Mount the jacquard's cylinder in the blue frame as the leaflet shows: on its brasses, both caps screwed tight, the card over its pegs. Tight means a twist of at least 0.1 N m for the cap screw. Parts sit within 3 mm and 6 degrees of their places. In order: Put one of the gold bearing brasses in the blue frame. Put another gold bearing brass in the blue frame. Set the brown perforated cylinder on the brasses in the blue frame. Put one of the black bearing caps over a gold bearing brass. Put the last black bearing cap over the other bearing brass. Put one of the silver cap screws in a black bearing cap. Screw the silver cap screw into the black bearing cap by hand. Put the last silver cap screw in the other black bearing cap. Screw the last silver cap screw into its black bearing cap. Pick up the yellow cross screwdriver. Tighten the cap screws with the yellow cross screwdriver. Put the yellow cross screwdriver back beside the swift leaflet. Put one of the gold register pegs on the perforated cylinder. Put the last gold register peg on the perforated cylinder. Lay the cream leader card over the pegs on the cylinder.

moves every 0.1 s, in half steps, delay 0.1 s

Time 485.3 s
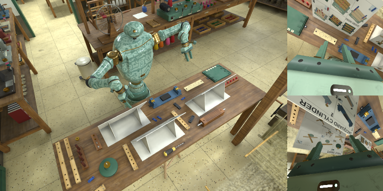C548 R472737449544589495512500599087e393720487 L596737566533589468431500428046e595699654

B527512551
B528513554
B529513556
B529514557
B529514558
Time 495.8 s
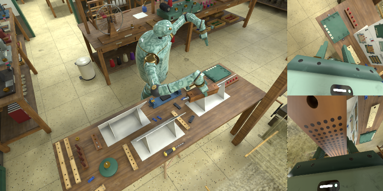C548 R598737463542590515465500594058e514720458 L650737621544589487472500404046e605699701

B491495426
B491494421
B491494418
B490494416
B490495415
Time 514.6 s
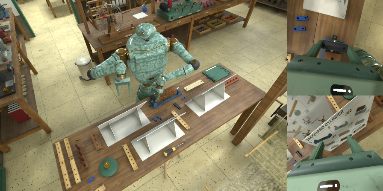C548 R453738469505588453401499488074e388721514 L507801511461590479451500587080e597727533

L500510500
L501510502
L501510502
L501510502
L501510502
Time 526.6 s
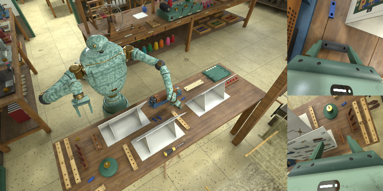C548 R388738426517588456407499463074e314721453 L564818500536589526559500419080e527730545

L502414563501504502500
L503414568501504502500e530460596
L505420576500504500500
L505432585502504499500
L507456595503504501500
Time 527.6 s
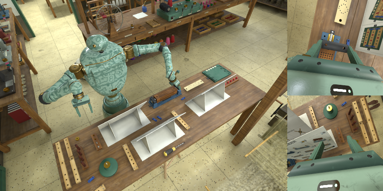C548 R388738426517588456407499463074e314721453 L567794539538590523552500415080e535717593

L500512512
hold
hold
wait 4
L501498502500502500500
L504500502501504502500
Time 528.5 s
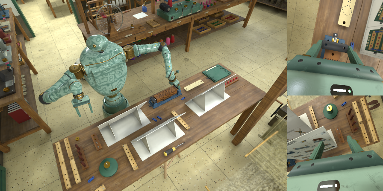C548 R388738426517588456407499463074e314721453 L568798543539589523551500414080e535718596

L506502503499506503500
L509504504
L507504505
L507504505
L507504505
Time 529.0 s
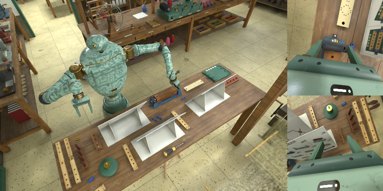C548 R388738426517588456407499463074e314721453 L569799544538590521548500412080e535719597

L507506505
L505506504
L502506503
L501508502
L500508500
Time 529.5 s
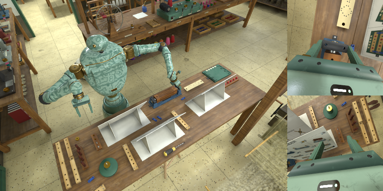C548 R388738426517588456407499463074e314721453 L571801545538590521548500413080e535719597

L500508500
L498508501
L498510501
L498510501
L500508500
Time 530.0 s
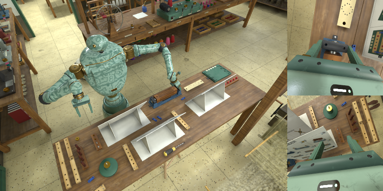C548 R388738426517588456407499463074e314721453 L571804545538590521548500413080e535720596

L500508500
L500508500
L498508501
L499506503
hold
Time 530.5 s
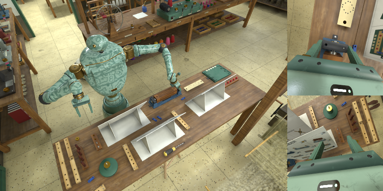C548 R388738426517588456407499463074e314721453 L571807545538590521548500412080e535721595

hold
hold
L500498500500500500500
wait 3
R486524485504506500500 L500500500500500500512
R473550469507512500500 L500496500
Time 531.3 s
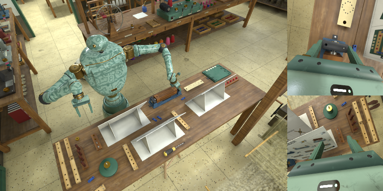C548 R388738426517588456407499463074e314721453 L571807545538590521548500412080e535721595

R460570456511516498500 L493478495501502502500
R457578451511518498500 L482456489501508502500
R454582448512518500500 L473442481500518500500
R454584448512518500500 L468436472499530498500
R453584447513520499500 L465436467502536499500
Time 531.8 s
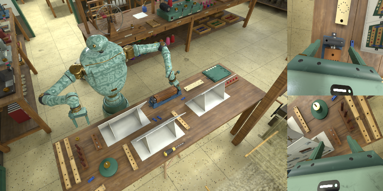C548 R378757413511593464403503478074e308728457 L567798542540590517540500408092e535719598

R455582447513520499500 L461436465502538499500
R458584448513520499500 L460438463500538500500
R465584448512520500494 L459438461500538500500
R487580454515522503500 L457440462500538500500
R514574464519524505480 L456440461500538500500
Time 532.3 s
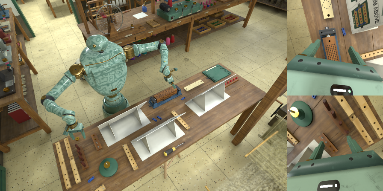C548 R368779399506597475400505496068e308734459 L557781532545589503507500400092e533717602

R542560480524524509500 L455442459500538500500
R560542493525522511486 L455442459499538498500
R578530503526520513500 L455440459499538498500
R583528512526520513489 L454442460500538500500e504478486
R573532522524520509500 L454442460500538500500e504478484
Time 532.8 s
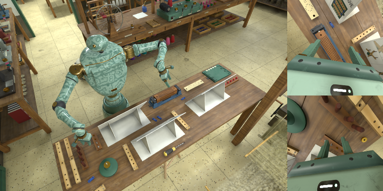C548 R381793396495600498401495516028e330742449 L545766522544589488473500404092e534714601

R551538533520520502500 L454442460500538500500e500478484
R524546541516518491500 L452440461500538500500e502478483
R506546543510516481500 L451438459497538499500e501474481
R493538536503512482500 L450440462497538499500
R492524526502508487500 L452440461499538498500
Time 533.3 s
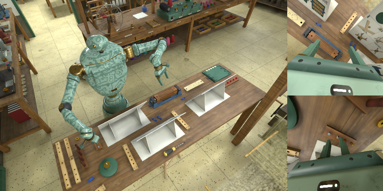C548 R390804405501599514405497531027e340746448 L533750511538589473442500419092e534708597

R496510514 L456444463500536500500
R498504504 L462450467500532500500
L471464478498522501500
L481478488498514501500
L493488495
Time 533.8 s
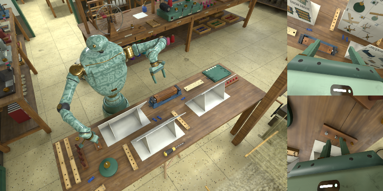C548 R389806407505599515406500533027e335749450 L523739504530589464422501437092e534702591

L497496499500502500500
hold
hold
R501520509500502500500
R500540516
R500544516 L500500500
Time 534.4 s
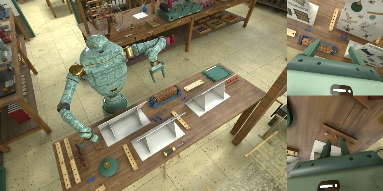C548 R389808408505599515406500533027e335749451 L523738503529589463421500439092e534702590

R501532509
R500518504
hold
hold
hold
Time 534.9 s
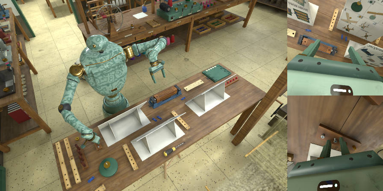C548 R390815410505599515406500534027e335753452 L523738503529589463421500439092e534702590

R500498500500500500479
hold
hold
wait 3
R498482501
R500464500500502500500
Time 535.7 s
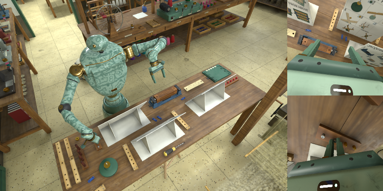C548 R390815410505599515406500534010e335753452 L523738503529589464421500439092e534702590

R503452494502514499500
R508448486503530498500
R514436473506552494500
R519424466508570493500
R519418468508578493500
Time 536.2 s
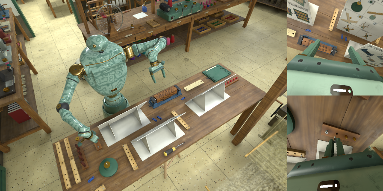C548 R391803407510598515415501553010e334747450 L523738503529589464421500439092e534702590

R516416477505580493500
R510416489502580492500
R505418504500580488500
R499420522497580488500
R493420532496580489500
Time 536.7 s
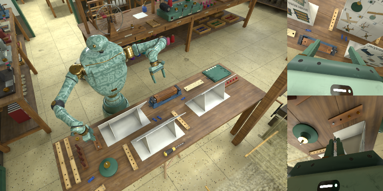C548 R395781402527596506471503596010e328738449 L523738503529589464421500439092e534702590

R490420538496580489500
R490420543497580488500
R490420543497580488500
R487420542496578489500
R486418543497580490500
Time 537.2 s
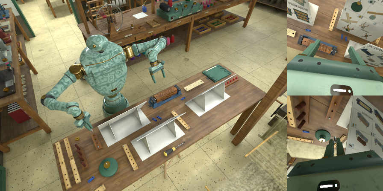C548 R392761412532593480542506590010e312728455 L523738503529589464421500439092e534702590

R484420544497580490500
R485424541495576491500
R484432537496568493500
R488448528497550495500
R493468516498530497500
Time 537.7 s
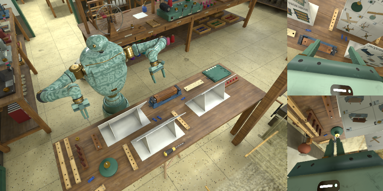C548 R388741423519589458590501543010e310717455 L523738503529589464421500439092e534702590

R497486506499514498500
R499496503
hold
hold
B499500503
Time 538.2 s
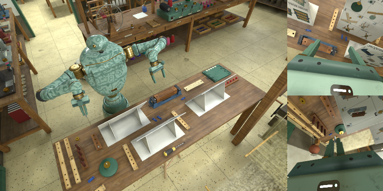C548 R387737425515588455595500531010e312714454 L523738503529589464421500439092e534702590

B497500513
B495501528
B492502543
B490502555
B488502565
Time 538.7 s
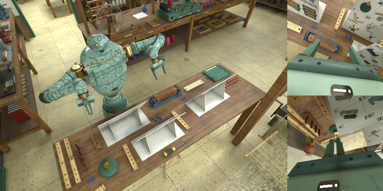C548 R399737427519588457592500539010e319714450 L527738517532589466427501432092e531702602

B486501572
B485501576
B486502577
B486502574
B487502568
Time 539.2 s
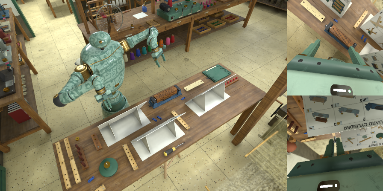C548 R432737439529588463578500562010e348714440 L532738559540588476447500415092e515702641

B489502558
B492501547
B494501533
B497501518
hold
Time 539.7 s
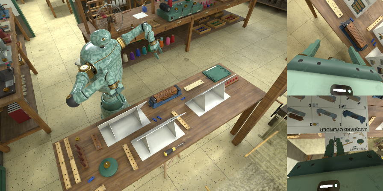C548 R451737451535588468567500575010e371714438 L529738587543588483463500407092e496702667

hold
hold
hold
hold
hold
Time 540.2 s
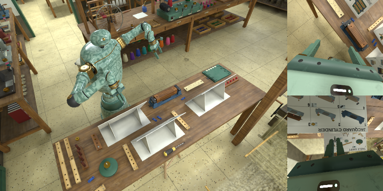C548 R452737451535588469566500575010e372714438 L529738587543589483463500407092e495702668

R502500503500496500500
R521508525499478503500
R541516550499456505500
R559524570498438508500
R568528581499426510500
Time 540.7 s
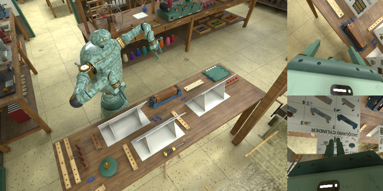C548 R457740458538589475549503587010e376716438 L529738587543589483463501407092e495702668

R571530586499422510500
R570530589501420509500
R569530590501422509500
R568530588499420510500e593542532
R566530586498422508500e596542541
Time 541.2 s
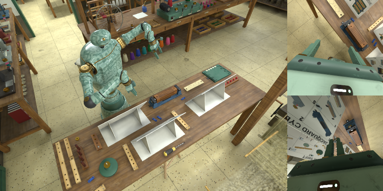C548 R475748480537593502482506598010e397723441 L529738587543589483463501407092e495702668

R565530587498422508500e596538550
R561534585499422510500e592534558
R558540580499418510500e589532566
R553550571499418510500e581534571
R546558563498418508500e572536576
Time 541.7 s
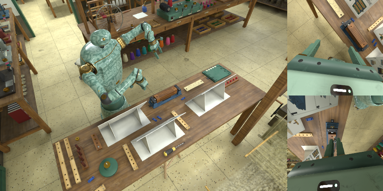C548 R492757501519596521421502561010e422733455 L529738587543589483463501407092e495702668

R538570554495418503500e559542577
R533578545490418499500e547548577
R525590534489420497500
R520598526490420499500
R515596517490424499500
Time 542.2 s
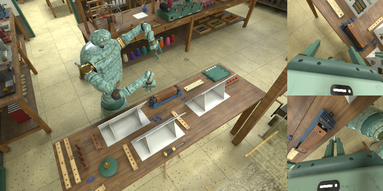C548 R501777514499598522400501492010e436744475 L529738587543589483463501407092e495702668

R511588515492434498500
R506564510494452497500
R503540505495470499500
R502518499496486498500
hold
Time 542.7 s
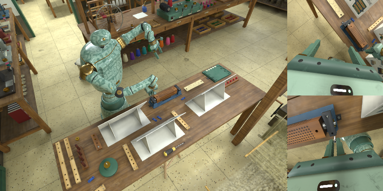C548 R503794517491599514414499450010e439752488 L529738587543589483463500407092e495702668

hold
R498498501500500500500
hold
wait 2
R501500497
R505502497
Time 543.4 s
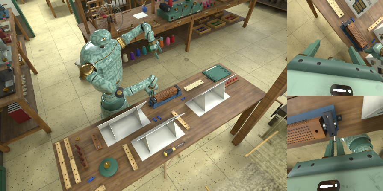C548 R503795516492599513414500449010e439753488 L529738587543589483463500407092e495702668

R509504495501502497500
R509504495
R506506494
R503508498
R500510500
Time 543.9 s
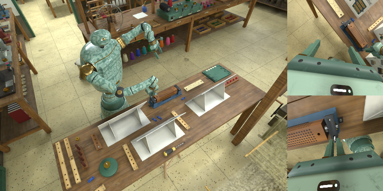C548 R505796515493599514414501450010e440752489 L529738587543589483463500407092e495702668

R500510500
R500510500
R498510501
R498512501
R500510500
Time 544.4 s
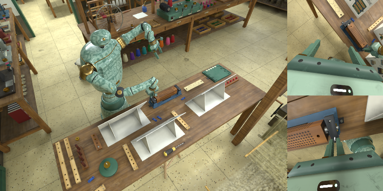C548 R506799515493599514414501450010e439754490 L529738587543589483463500407092e495702668

R500510500
R500510500
R498512501
R498510501
R499508498
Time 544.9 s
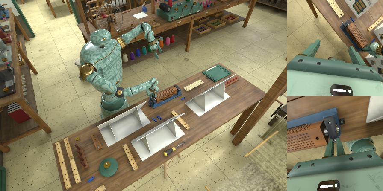C548 R506802515493599514414501450010e439755491 L529738587543589483463500407092e495702668

R500498500500500500504
hold
hold
hold
hold
hold
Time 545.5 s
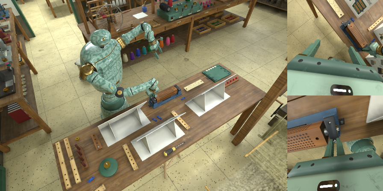C548 R506802515493599514414501450010e439755491 L529738587543589483463500407092e495702668

R500498500502548499500
R500500500502596499500
R498500501500618500500
R498500501500618500500
R499500503501618502500
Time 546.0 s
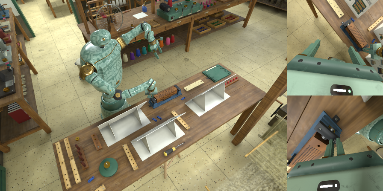C548 R506802515504599516401502512010e436758487 L529738587543589483463500407092e495702668

R499500503503620501500
R499500503503620501500
R499500503503620501500e492512502
R499500503503618501500
R499500503503618501500
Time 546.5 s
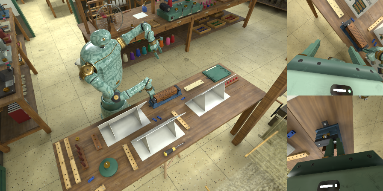C548 R506802515516598506463501593010e431761483 L529738587543589483463500407092e495702668

R499500503503620501500
R498500504503618501500
R498498504502620499500
R498498504502620499500
R499498503503618501500
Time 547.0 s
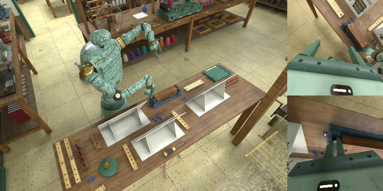C548 R506802515514599490565499576010e434761488 L529738587543589483463501407092e495702668

R499498503502612499500
R499498503502580499500
R499498503502542499500
R499498503502522499500
R499498503500518500500
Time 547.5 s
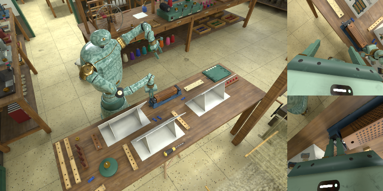C548 R506802515504599485599498515010e438759494 L529738587543589483463501407092e495702668

R499498503500518500500
R499498503500518500500
R499498503500518500500
R499498503502518499500
R499498503502518499500
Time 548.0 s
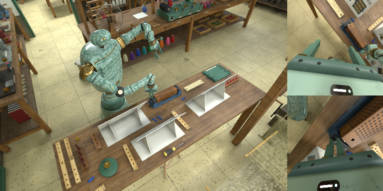C548 R506802515502599484600498498010e439758496 L529738587543589483463500407092e495702668

R499498503500518500500
R504494507502516499500e502508524
R512488512502514496500e494536573
R501494506502496499510e484552592
R498500501500446500508e479540543
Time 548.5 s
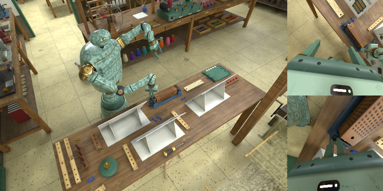C548 R506802515500599486599498484010e438762502 L528738587543588483463501407092e495702668

R497502499501400502500
R497502499503376501500
R497500499503374501500
R500500500504376502500
R500500500502376503500
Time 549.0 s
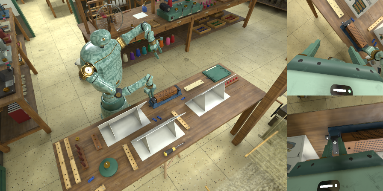C548 R506802515511599491573498568018e433768501 L529738587543589483463500407092e495702668

R499500498500376504500
R499500498500376504500
R499500498500376504500
R500500500499376503500
R500500500497376502500
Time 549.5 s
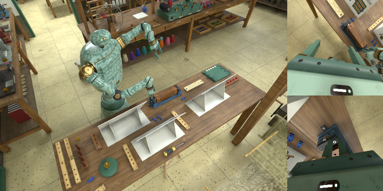C548 R506802515510599503471500596018e432766493 L529738587543589483463500407092e495702668

R499498498497376502500
R497498499497376502500
R498498501497376502500
R498498501496376500500
R500498500495378499500
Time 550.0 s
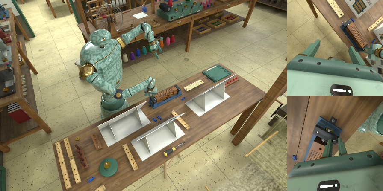C548 R506802515502600507401501516018e435761492 L529738587543589483463500407092e495702668

R500500500496376498500e509496511
R500500500496376498500
R500498500496376498500
R500498500496376498500
R497498499498376497500
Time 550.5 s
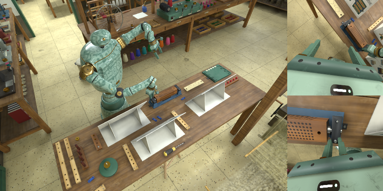C548 R506802515499600503442502419018e437759494 L529738587543589483463500407092e495702668

R497498499500376496500
R500500500500376496500
R501500502500394496500
R500500500501440497500
hold
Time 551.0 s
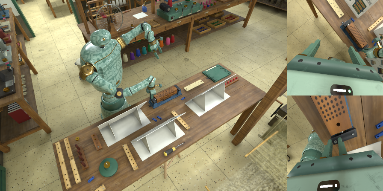C548 R506802515501600501539500408018e437759493 L529738587543589483463500407092e495702668

R497498499500498500500
R498498501
hold
R500500500500520500489
R499500498500564500500
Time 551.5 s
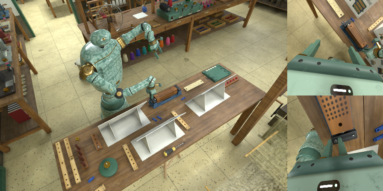C548 R506802515501600501541500409018e437760492 L529738587543589483463500407092e495702668

R498500497500604500500
R498500501502620499500e497508506
R498500501502624499500
R498500501501624502497
R498500501501624502500
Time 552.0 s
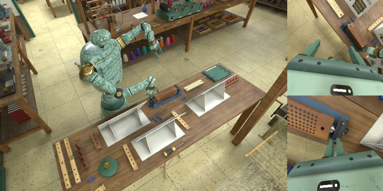C548 R506802515502600501449502414010e436761493 L529738587543589483463500407092e495702668

R498500501500624500500
R498500501500624500500
R498500501500622500500
R498500501502622499500
R498500501502622499500
